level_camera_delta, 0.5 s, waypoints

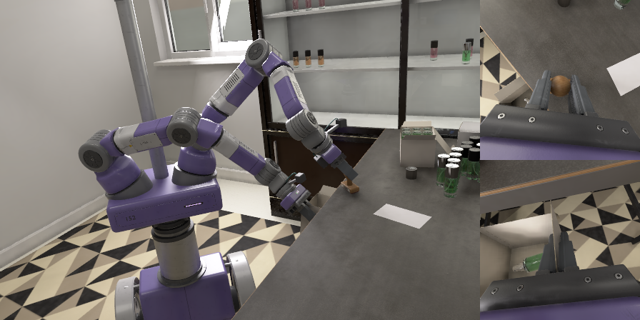R 166 660 1080, 64 65 -41, -54 0 -84, 5. L 271 516 1100, 61 78 10, 16 0 -99, 30. Camera 1331, -5 37 93, 99 12 0

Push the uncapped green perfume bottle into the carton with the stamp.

R470498475500500500501 L514492496500505500497
